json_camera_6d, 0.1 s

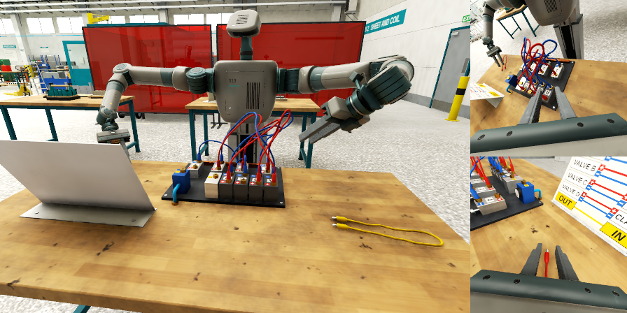R -476 32 1058, 46 83 -33, -80 22 -56, 34. L 227 -57 770, -49 41 77, 86 11 49, 34. Base. Camera 1327, 0 -93 -36
{"right": {"position": [-0.476, 0.032, 1.058], "rotation": [0.394, -0.520, -0.758, -0.797, 0.217, -0.563], "gripper": 0.034}, "left": {"position": [0.227, -0.057, 0.770], "rotation": [-0.118, -0.906, 0.407, 0.865, 0.108, 0.491], "gripper": 0.034}, "base": [0.000, 0.000, 0.000]}

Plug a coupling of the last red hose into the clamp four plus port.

{"right": {"position": [-0.476, 0.035, 1.059], "rotation": [0.394, -0.520, -0.758, -0.797, 0.217, -0.564], "gripper": 0.034}, "left": {"position": [0.227, -0.057, 0.770], "rotation": [-0.117, -0.906, 0.407, 0.864, 0.109, 0.491], "gripper": 0.034}, "base": [0.000, 0.000, 0.000]}
